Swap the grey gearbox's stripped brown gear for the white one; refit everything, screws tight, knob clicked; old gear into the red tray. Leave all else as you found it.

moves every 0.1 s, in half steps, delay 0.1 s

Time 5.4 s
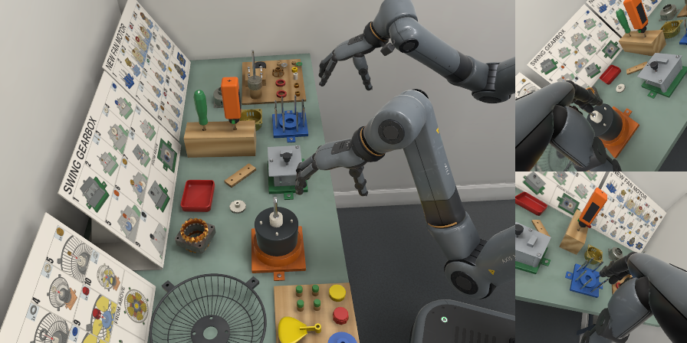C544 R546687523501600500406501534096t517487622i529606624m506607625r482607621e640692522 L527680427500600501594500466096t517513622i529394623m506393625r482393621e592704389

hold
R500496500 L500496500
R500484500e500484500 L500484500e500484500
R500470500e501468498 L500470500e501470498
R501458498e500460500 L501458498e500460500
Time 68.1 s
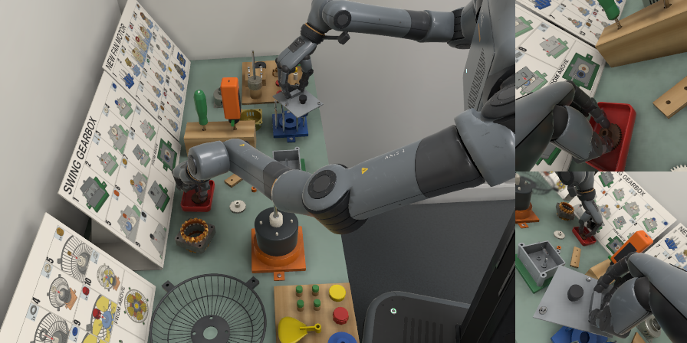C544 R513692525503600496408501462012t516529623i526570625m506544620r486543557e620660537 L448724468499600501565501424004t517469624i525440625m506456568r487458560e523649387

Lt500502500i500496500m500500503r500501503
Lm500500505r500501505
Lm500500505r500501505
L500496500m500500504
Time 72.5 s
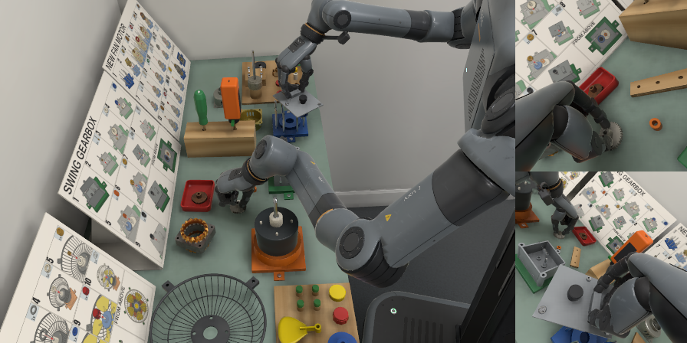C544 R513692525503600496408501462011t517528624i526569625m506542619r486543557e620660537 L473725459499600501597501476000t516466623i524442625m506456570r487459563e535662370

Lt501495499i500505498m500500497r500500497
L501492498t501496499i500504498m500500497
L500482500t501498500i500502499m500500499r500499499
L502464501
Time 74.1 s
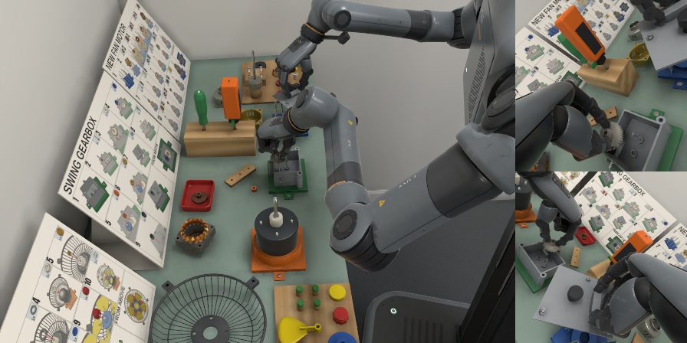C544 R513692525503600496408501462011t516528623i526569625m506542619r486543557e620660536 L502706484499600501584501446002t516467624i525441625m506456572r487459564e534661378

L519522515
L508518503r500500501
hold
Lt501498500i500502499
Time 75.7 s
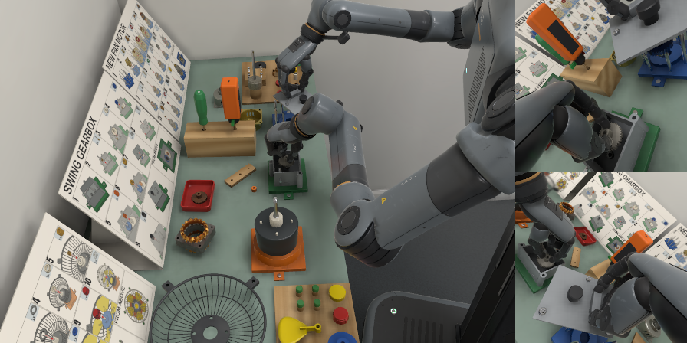C544 R513692525503600496408501462011t516528623i526569625m506542619r486543557e621660536 L504715486499600502583501444000t516466623i524442625m506456568r487459560e536663381

L500512500i500506498
L501510498
L501510498t501495499i499504499
L500510500t501497499i500503499m500500501r500500501
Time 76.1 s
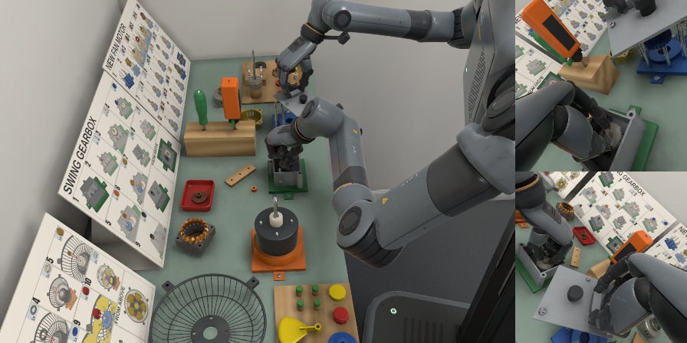C544 R513692525503600496408501462011t516528623i526569625m506542619r486543557e621660536 L504717486499600502583501444000t516466623i524442625m506456566r487458559e537664381

L500508500t501498499i500502499m500500502r500500502
Rt506523492 Lm500500503r500501503
Lt501498500m500500504r500501503
Lt501495499i499505499m500500502
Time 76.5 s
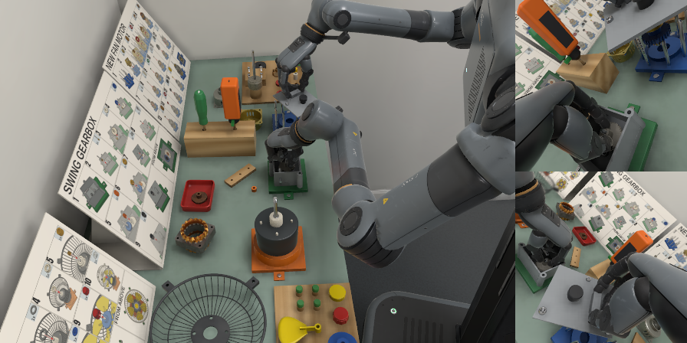C544 R513692525503600496408501462011t517528623i526569625m506542619r486543557e621660536 L504718486499600502583501444001t516467623i524442625m506456569r487459562e537664381

Lt501493498i499506498m500500499r500499499
Lt501494498
Lt501498499i500502499m500500499r500500499
Lt500501500i500499500m500500501r500501501
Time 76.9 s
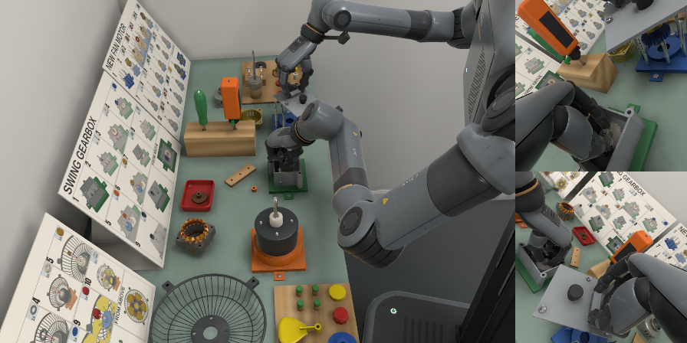C544 R513692525503600496408501462011t517528623i526569625m506542619r486543557e621660536 L504718486499600502583501444001t516466623i524442625m506456568r487459561e537664381

Lt500502500i500498500
Lt500503500i500498500
Lt500503500i500498500
Lt500503500i500496500m500500502r500500501
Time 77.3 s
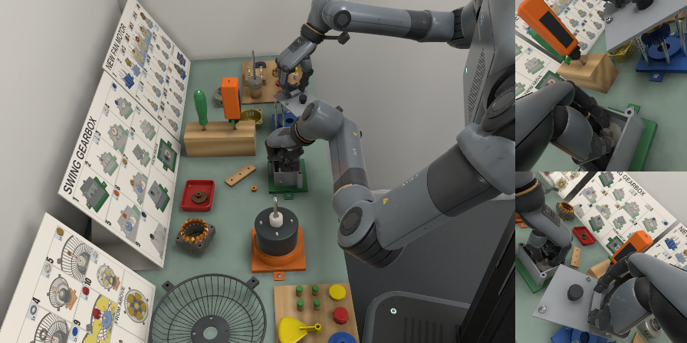C544 R513692525503600496408501462011t517528623i526569625m506542619r486543557e620660536 L504718486499600502583501444005t516469623i525440625m506456570r487459562e537664381

Lm500500503r500500503
L500498500t501501500m500500504r500500503
L500484500i500499500r500500503e488492498
L501466498m500500502
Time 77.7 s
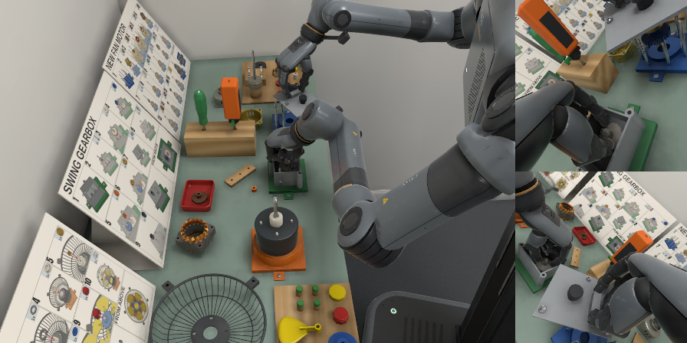C544 R513692525503600496408501462011t517528623i526569625m506542619r486543557e620660536 L504717486499600502583502444008t517471623i525436625m506456574r487460565e536664381

Rt504522493i498478492 L498452496
L493446492m500500501
L469462481
L441486465
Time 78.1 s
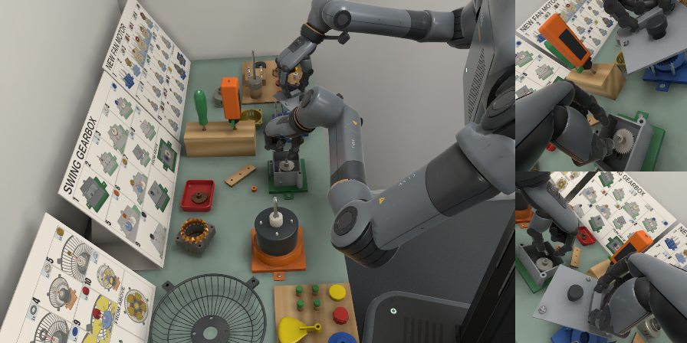C544 R513692525503600496408501462011t517528623i526569625m506542619r486543557e620660537 L501707484499600502583502444008t517471623i525436625m506456575r487460566e533661378

L426502459
L422508456
L436520462
L457534474e494492488
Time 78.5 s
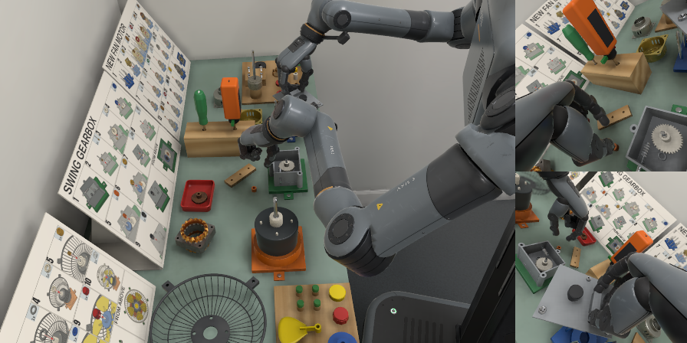C544 R513692525503600496408501462011t517528623i526569625m506542619r486543557e620660537 L485709475500600502583501444008t517471623i525436625m506456575r487460566e531658372

L478544485
L492550494
L501548498
L502538501
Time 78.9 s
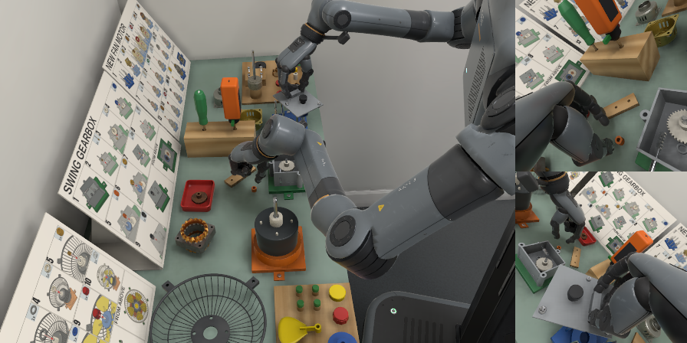C544 R513692525503600496408501462011t517528623i526569625m506542619r486543557e621660536 L483719473500600501583501444008t517471623i525436625m506456575r487460566e532660372

L500520500
hold
hold
L501512498499500502500
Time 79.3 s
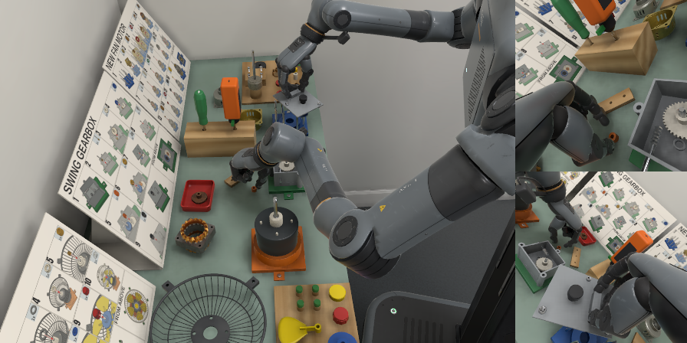C544 R513692525503600496408501462011t517528623i526569625m506542619r486543557e621660536 L482722473499600502583501444008t517471623i525436625m506456575r487460566e533660373

L501522498
L501524498
L501520498
L500510500
